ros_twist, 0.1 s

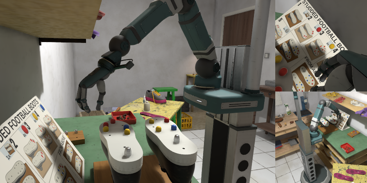R 628 216 227, 0 0 -100, 94 33 0, 22, tips 15 28 125, 24 65 125, 6 65 126. Base. Camera 638 882 409, -24 -95 -19, -97 24 1

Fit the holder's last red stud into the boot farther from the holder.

twist: {linear: {x: 0.122, y: -0.166, z: -0.105}, angular: {x: 0.00, y: 0.01, z: -0.34}}
gripper: {position: 0.023}
thumb: {thumb_x: 0.000, thumb_y: 0.000, thumb_z: 0.000}
index: {index_x: 0.000, index_y: 0.000, index_z: 0.000}
middle: {middle_x: 0.000, middle_y: 0.000, middle_z: 0.000}
cmd_vel: {linear: {x: 0.000, y: 0.000}, angular: {z: 0.00}}
